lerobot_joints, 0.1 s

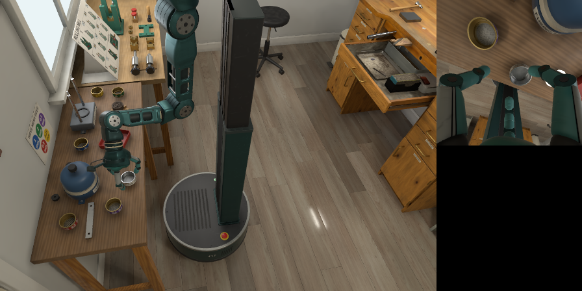R joints -26 -3 112 35 -88 124, 333 193 84, 0 1 -100, -5 -100 -1, 78, tips 0 -48 152, 41 24 152, -41 24 152. Torso joints 818. Base. Camera 83 871 1048, -10 -63 -77, -99 13 2
{"j1.pos": -25.7, "j2.pos": -2.7, "j3.pos": 112.1, "j4.pos": 34.9, "j5.pos": -87.9, "j6.pos": 124.0, "grip.pos": 53, "thumb_x.pos": 0.0, "thumb_y.pos": -47.6, "thumb_z.pos": 152.3, "index_x.pos": 41.0, "index_y.pos": 23.6, "index_z.pos": 151.9, "middle_x.pos": -41.0, "middle_y.pos": 23.7, "middle_z.pos": 151.9, "t1.pos": 818.0, "forward.pos": 0.0, "left.pos": 0.0, "turn_left.pos": 0.0}

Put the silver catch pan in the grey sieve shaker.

{"j1.pos": -22.2, "j2.pos": -3.5, "j3.pos": 110.6, "j4.pos": 34.2, "j5.pos": -85.8, "j6.pos": 123.6, "grip.pos": 53, "thumb_x.pos": 0.0, "thumb_y.pos": -46.9, "thumb_z.pos": 151.7, "index_x.pos": 41.4, "index_y.pos": 23.6, "index_z.pos": 152.0, "middle_x.pos": -41.5, "middle_y.pos": 23.6, "middle_z.pos": 152.0, "t1.pos": 818.0, "forward.pos": 0.0, "left.pos": 0.0, "turn_left.pos": 0.0}
